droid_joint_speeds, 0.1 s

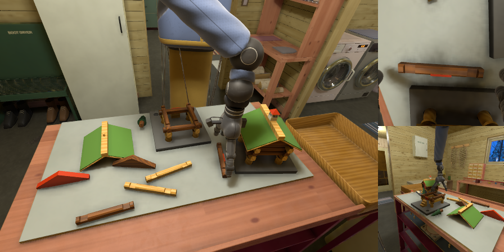R joints 102 -1 -126 81 -55 17 -9, 798 141 77, 0 0 -100, -100 -6 0, 152, tips 0 -100 172, 15 98 174, -15 98 174. Torso joints 818. Base. Camera 1296 -7 617, -76 1 -65, -2 100 5

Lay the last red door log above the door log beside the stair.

[-0.04, -0.01, -0.01, -0.02, 0.01, -0.02, -0.01, 0.00, 0.000, 0.000, 0.000, 0.000, 0.000, 0.000, 0.000, 0.000, 0.000, -0.001, 0.000, 0.000, 0.00]
